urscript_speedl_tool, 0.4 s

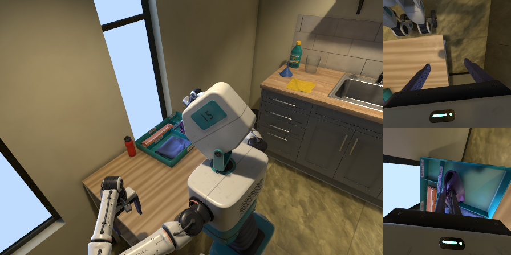R -111 997 1397, -35 90 27, 71 44 -55, 9. L -344 940 548, 0 100 0, -63 0 -78, 110. Base. Camera 1132, -4 62 79, 100 7 0

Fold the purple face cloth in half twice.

speedl(in_tool([0.006, -0.017, -0.060, 0.00, 0.00, 0.00]), a=5) # right
rq_move(243) # right
speedl(in_tool([0.000, 0.000, 0.000, 0.00, 0.00, 0.00]), a=5) # left
rq_move(36) # left
set_base([0.000, 0.000, 0.000])
